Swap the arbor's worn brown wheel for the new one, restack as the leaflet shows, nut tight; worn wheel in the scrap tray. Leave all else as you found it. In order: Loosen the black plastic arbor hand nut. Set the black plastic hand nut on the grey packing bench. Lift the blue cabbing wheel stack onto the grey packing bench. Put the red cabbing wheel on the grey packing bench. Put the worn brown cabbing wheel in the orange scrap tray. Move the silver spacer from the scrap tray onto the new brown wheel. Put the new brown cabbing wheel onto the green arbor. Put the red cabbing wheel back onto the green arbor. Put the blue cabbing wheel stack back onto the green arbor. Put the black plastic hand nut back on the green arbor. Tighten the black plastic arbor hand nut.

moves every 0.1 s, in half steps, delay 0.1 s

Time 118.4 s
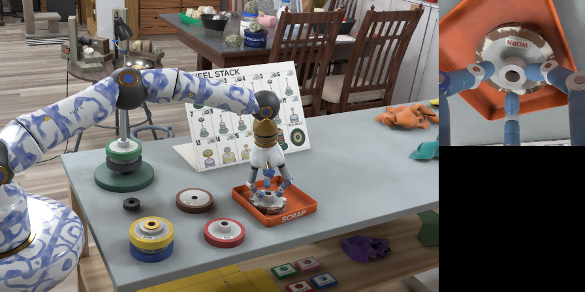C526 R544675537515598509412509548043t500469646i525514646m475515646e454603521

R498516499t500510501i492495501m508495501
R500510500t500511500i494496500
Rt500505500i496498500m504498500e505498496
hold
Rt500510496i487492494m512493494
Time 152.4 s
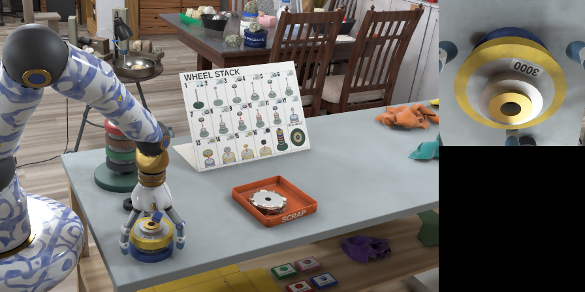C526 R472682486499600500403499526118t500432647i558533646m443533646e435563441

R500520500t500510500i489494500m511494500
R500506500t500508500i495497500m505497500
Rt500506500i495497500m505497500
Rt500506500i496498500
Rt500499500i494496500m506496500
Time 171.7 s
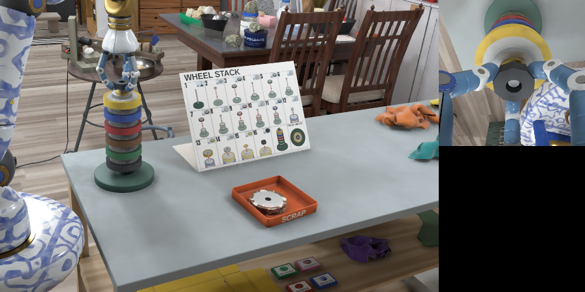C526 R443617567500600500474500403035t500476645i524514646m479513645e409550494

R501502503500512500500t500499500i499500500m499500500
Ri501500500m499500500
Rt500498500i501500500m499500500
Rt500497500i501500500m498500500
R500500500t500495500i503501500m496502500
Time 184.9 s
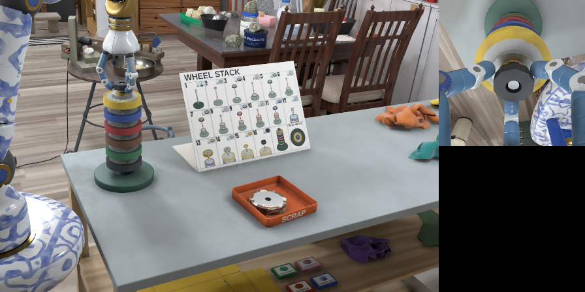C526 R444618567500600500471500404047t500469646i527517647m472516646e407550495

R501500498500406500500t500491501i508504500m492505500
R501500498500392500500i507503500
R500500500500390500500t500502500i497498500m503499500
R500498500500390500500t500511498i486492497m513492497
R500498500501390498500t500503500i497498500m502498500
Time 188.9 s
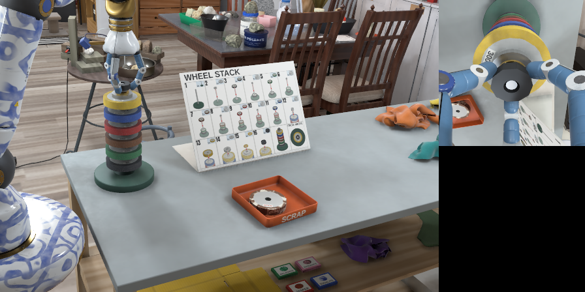C526 R444618567500600500539500592036t500473646i523513646m478512646e412551492

R501500503500612500500i479490490
R501500503500612500500
R501500503500612500500
R499500502500612500500i480491490m520490490
R499500502500612500500
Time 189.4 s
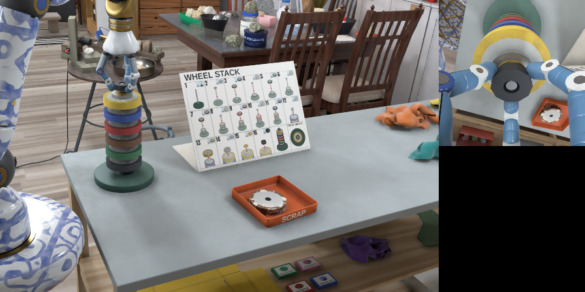C526 R444618567500600499599500512036t500473646i522513646m478512646e410551493

R501500503500612500500
R501500503500612500500
R501500503500612500500t500516493m522489489
R502500501500612500500
R502498501500610500500
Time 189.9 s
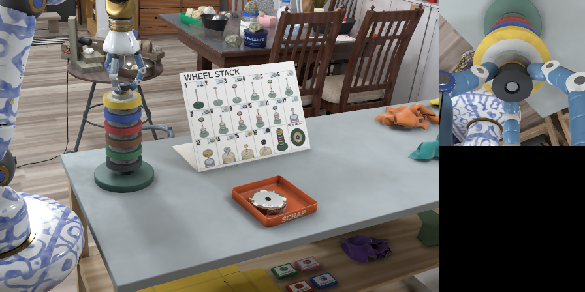C526 R444618567500600499560500420036t500475646i522515646m477513646e408551494

R502500501500610500500
R500500500500612500500i479489490m522487489
R500498500500594500500t500509497i487493495m514492494
R499500502500550500500t500502499i497499499m502499499
Rt500499500i500501500m499500500
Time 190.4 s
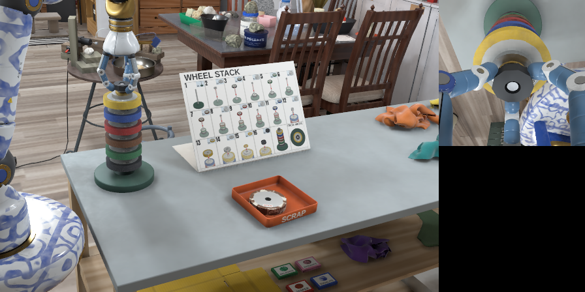C526 R444618567500600500471500404037t500474646i523515646m478513646e407550495

R500500500t500499500i500501500m498500500
R500500500t500498500i501501500m498500500
Rt500497500i501501500m498501500
Rt500494500i505502500m495503500
R500500500500490500500t500497500i503501500m497502500
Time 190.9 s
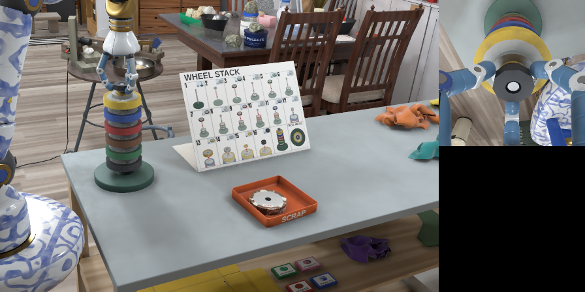C526 R444618567500600500469500405045t500470646i526517646m474515646e407550495

R500500500500450500500t500492500i507503500m493504500
R500498500500410500500t500490500i508504500m492504500
R501498498501394498500m493504500
R501500498501390498500t500500501i499499500m500499500
R500500500500388500500t500510499i489493498m511494498
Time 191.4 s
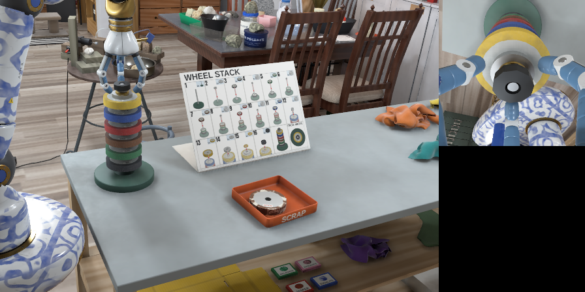C526 R444618567501600500545500411064t500459646i534520646m465520646e408550494

R500500500500390500500t500501500i498498500m502499500
R500500500502390501500t500501500i500499500m501500500
R501498498502390501500t500499501i502501501m498501501
R500498500500390500500
R500500500500388500500
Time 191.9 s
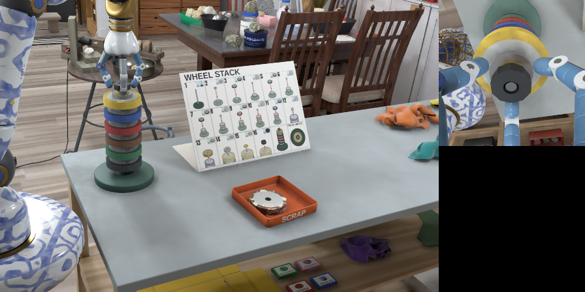C526 R444618567500600500600500504054t500464647i530517647m470518646e410551493

R500500500500390500500t500501500
R500500500500390500500
R500500500502390501500
R501500498502390501500
R501500498501390498500
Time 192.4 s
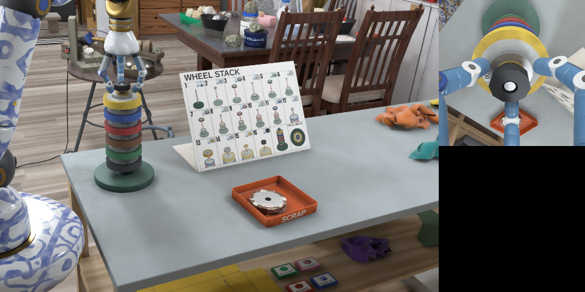C526 R444618567500600500546500589054t500465647i530517647m470517646e412551492

R500500500501390498500
R499500502500390500500
R500500500500388500500
R498498499500388500500
R498498499500390500500e517502493
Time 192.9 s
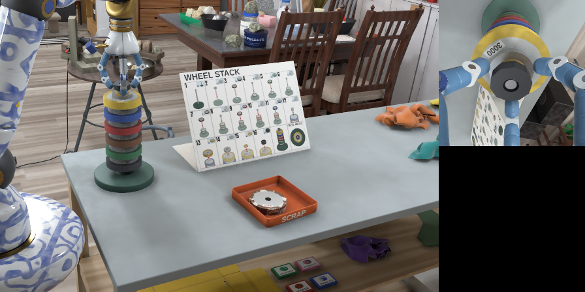C526 R444618567500600500446500584054t500465647i530517647m470517646e415551492

R500500500500390500500
R503500499500390500500t500504500i497498500m503499500
R500500500503390499500t500505500i496498500m507496500
R498500499503390499500t500505500i496498500m505497500
R501500498500390500500t500505500i496498500m504498500
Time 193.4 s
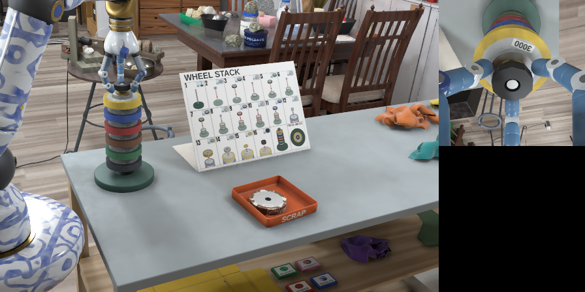C526 R444618567500600500400500496044t500470647i526515647m475515646e419552490

R500500500500390500500t500505500i496497500m504498500
R500500500500390500500t500504500i496497500
R500500500501400498500t500505498i492494497m507496497
R500500500500440500500t500513495i484491493m515491493
R498500499500490500500t500515493i481489490m519489490
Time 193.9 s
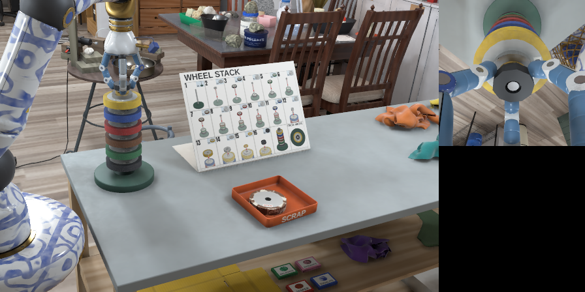C526 R444618567500600499432500427037t500474646i523514646m477513646e424554489

R500498500500548500500t500511495i486492493m515492493
R498498499500592500500t500508497i489495496m511493496
R499498502500608500500t500509497i487495495m512492495
R499498502500610500500t500513495i483493493m515489493
R499498502500612500500t500515494i480492491m518488491
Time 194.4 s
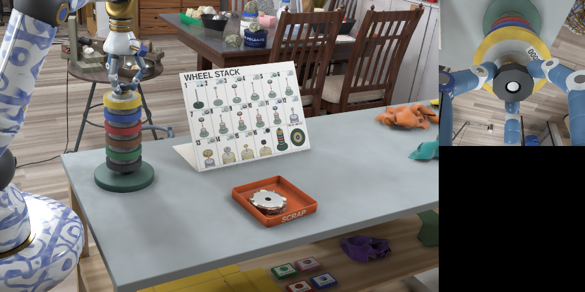C526 R444618567500600500400500494036t500474646i524513646m478513646e420552490

R499498502500612500500t500516493i479492490m518488490
R499498502500610500500
R499498502499610502500t500515494i479493491m517488491
R499498502499612502500m516488491
R499498502500612500500
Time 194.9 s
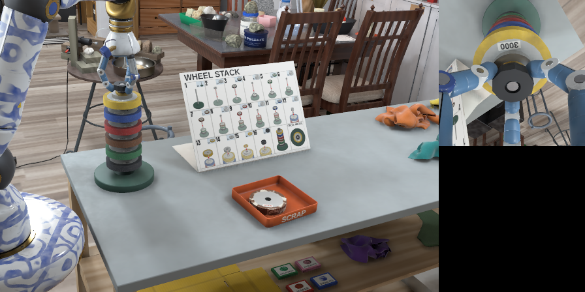C526 R444618567500600500455500589036t500474646i524512646m478513646e415551491

R499498502500610500500
R499498502500610500500
R500498504500610500500i480494491
R500498504500610500500
R501498503500610500500
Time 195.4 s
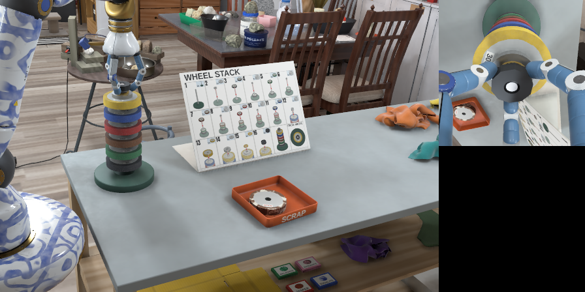C526 R444618567500600500545500589036t500473646i523512646m477512646e412551492

R501498503500610500500i481495492
R501498503500612500500
R501498503500612500500
R502498501500610500500
R502498501500606500500i483493493m520490491
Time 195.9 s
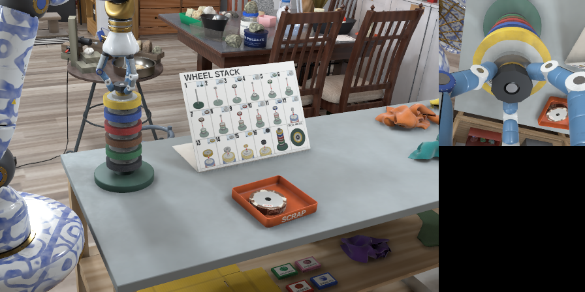C526 R444619567500600499600500506036t500474646i522513646m476512646e410550494

R502498501500586500500
R502498501500566500500t500514494i482496492m517487491
R502498501501558498500t500513494i480499492m515484491
R502498501501556498500t500512495i480502493m513482492
R500498500500556500500t500511495i480503493m512481492
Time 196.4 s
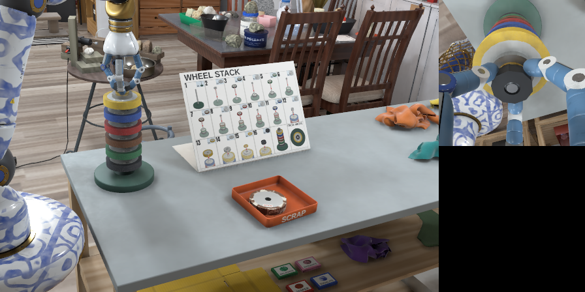C526 R444619567500600500580500440035t500476645i524508646m479518646e409550494

R500498500500552500500i480504493
R501498498500532500500i479506493m511478491
Ri479508494m509474491
hold
Rt500514495i479506493m511471489
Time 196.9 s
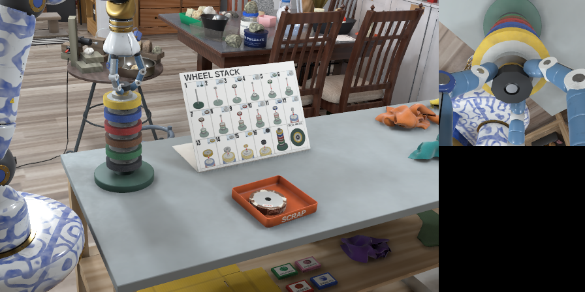C526 R444619567500600500568500427036t500473646i519516645m481518645e409550494

Rt500512496i489497496m512482492
Rt500504499i499497500m502495499
Rt500500499i503498500m499501500
Rt500499500i503498500m498501500
Rt500499500i503498500m497501500
Rt500498500i503499500m497500500
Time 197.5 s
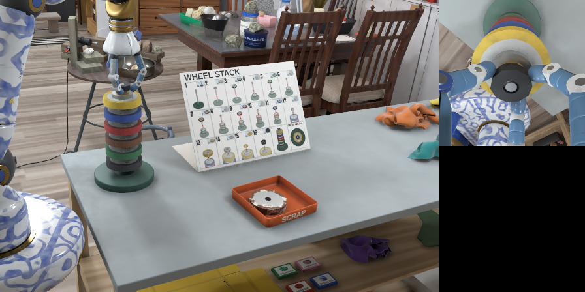C526 R444618567500600500567500426040t500472646i521516646m480521646e409550494

R498492499t500494500i508502500m493501500
R498466499t500488500i512505500m486502500
R496442491t500488501i512506501m486502501
R486444475500494500500i509504501m490501501
R476456454500486500500
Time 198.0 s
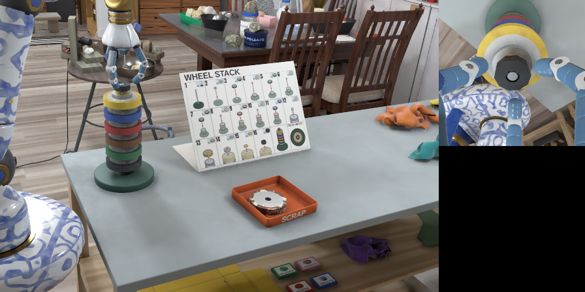C526 R443610566500600500567500426064t500459647i534520646m466522646e406549492

R466470435500478500500m498499500
R458478420500472500500
R452480410500470500500
R452482410497470501500
R461486426497476501500
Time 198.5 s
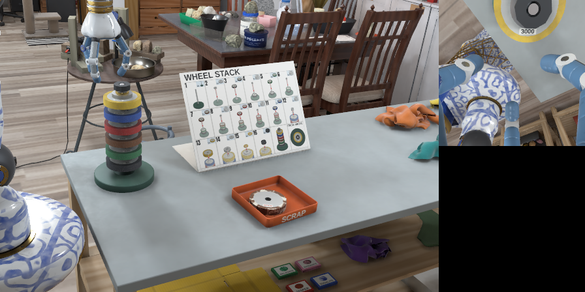C526 R431602544501600501584500446069t500458647i537521647m463521647e390545473

R474490446497484501500
R488494471497492501500
R496498491
hold
hold
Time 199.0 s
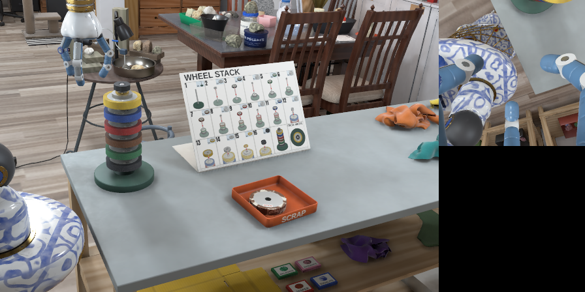C526 R427601536500600500588500452069t500458647i537521647m463521647e385545467

hold
hold
hold
hold
hold
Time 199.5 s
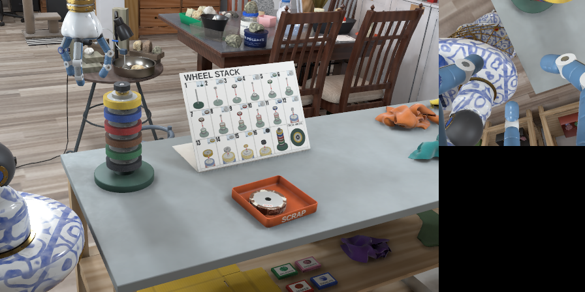C526 R427601536500600500588500452069t500458647i537521647m463521647e385545467

hold
hold
hold
hold
hold
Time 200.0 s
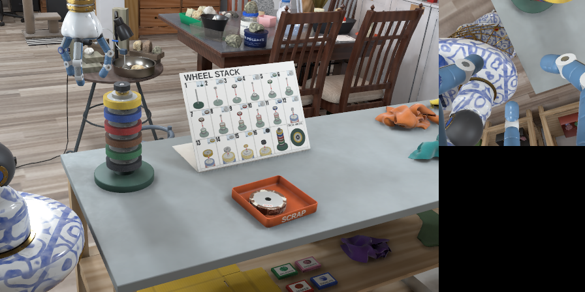C526 R427601536500600500588500452069t500458647i537521647m463521647e385545467

done
